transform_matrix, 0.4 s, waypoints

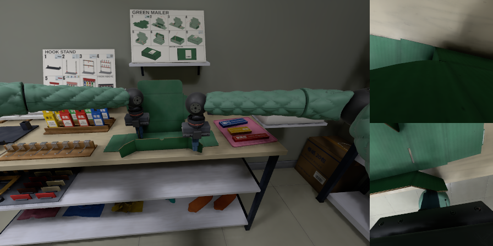R 672 -95 39, 0 0 -100, 2 -100 0, 0. L 823 171 19, 2 0 -100, 0 -100 0, 2. Base. Head -5 29. Camera 150 -7 457, 87 -7 -49, -8 -100 0
right matrix: 1.000 0.017 0.004 0.672 0.017 -1.000 -0.001 -0.095 0.004 0.001 -1.000 0.039; gripper: 0.000
left matrix: 1.000 0.004 0.024 0.823 0.004 -1.000 -0.001 0.171 0.024 0.001 -1.000 0.019; gripper: 0.002
base: 0.000 0.000 0.000
head: -0.081 0.500

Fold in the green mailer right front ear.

right matrix: 0.977 0.215 -0.001 0.730 0.215 -0.977 0.001 -0.120 -0.001 -0.001 -1.000 0.039
left matrix: 1.000 0.010 -0.001 0.821 0.010 -1.000 -0.002 0.170 -0.001 0.002 -1.000 0.003; gripper: 0.000
